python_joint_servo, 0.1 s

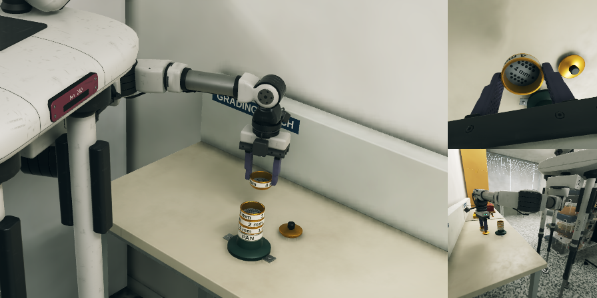R joints -11 93 88 98 86 92 92, 646 -327 103, -1 0 -100, 0 -100 0, 55. Torso joints 613. Base. Camera -873 -732 978, 84 28 -46, 34 -94 5
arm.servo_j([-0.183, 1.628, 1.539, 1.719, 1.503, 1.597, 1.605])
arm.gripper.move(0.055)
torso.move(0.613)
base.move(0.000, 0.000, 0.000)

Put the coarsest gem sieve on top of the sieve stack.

arm.servo_j([-0.169, 1.663, 1.489, 1.806, 1.452, 1.633, 1.498])
arm.gripper.move(0.046)
